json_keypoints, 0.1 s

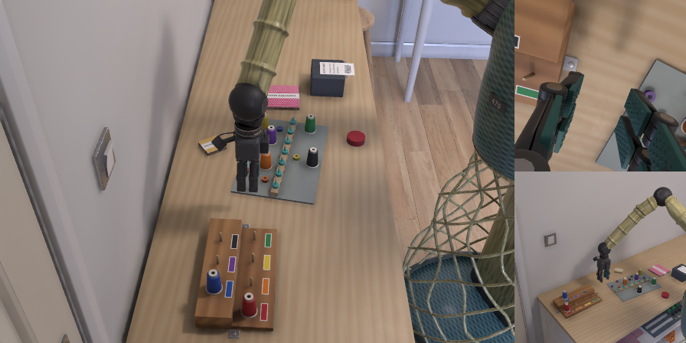R 766 -137 127, 1 0 -100, -36 -93 0, 44. Base. Camera 1066 863 1080, -23 -71 -67, -95 31 0
{"arm": {"points": [764.5, -136.9, 247.2, 777.2, -107.0, 127.3, 754.1, -167.2, 127.2]}, "base": [0.0, 0.0, 0.000]}

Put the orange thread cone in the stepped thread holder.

{"arm": {"points": [736.7, -183.1, 241.9, 748.6, -153.6, 121.7, 725.5, -213.8, 122.0]}}
